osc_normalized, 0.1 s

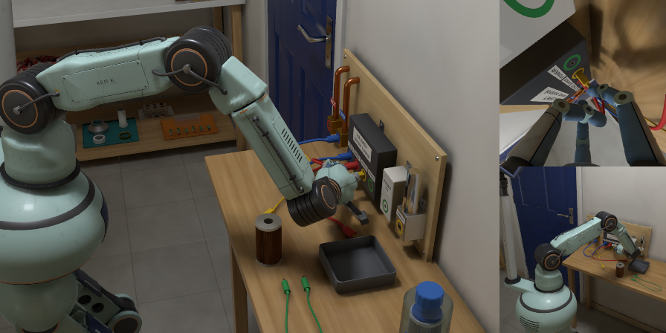R 597 -196 90, 68 66 -32, -73 55 -41, 25, tips 0 26 111, 15 9 147, -16 9 147. Base. Camera -37 -1307 920, 28 80 -53, 93 -35 -3

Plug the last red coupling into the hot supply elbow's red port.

[-0.038, -0.046, 0.054, -0.112, -0.056, 0.048, 0.66, 0.000, 0.000, 0.000, 0.000, 0.000, 0.000, 0.000, 0.000, 0.000, 0.000, 0.000, 0.000]
